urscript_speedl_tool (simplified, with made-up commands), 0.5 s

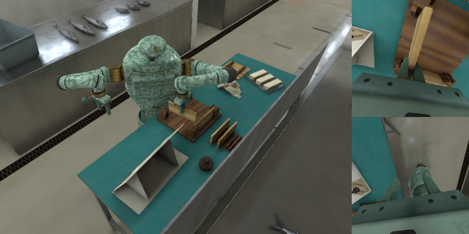R -412 961 1002, 0 100 0, -81 0 59, 60. L 39 1012 1049, 1 100 -2, 58 1 82, 12. Base. Camera 1162, 0 71 70, 100 0 0

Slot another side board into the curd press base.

right: speedl(in_tool([0.000, 0.000, 0.000, 0.00, 0.00, 0.00]), a=5)
right: rq_move(116)
left: speedl(in_tool([0.041, -0.009, 0.041, 0.01, 0.01, 0.16]), a=5)
left: rq_move(255)
set_base([0.000, 0.000, 0.000])
